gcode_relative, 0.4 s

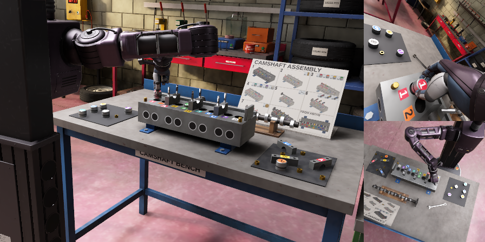R 427 -199 139, 0 0 -100, 89 45 0, 24, tips 12 20 104, 20 56 105, 5 57 105, -9 35 47, -18 35 43. Base. Camera -766 -761 445, 89 34 -31, 37 -93 5

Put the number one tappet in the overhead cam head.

G91 G1 X0.1 Y0.3 Z-3.4 A0.1 B-0.8 C-0.2 S9.8
